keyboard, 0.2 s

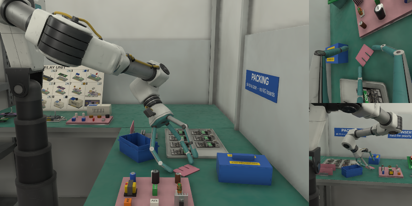R 93 335 747, 45 71 -54, -45 70 55, 88, tips 0 -51 200, 46 23 199, -44 23 199. Camera 1162, 0 20 98, 100 0 0

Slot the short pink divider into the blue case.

> x17 thumb 0 9 0 index -8 -7 0 middle 9 -6 0
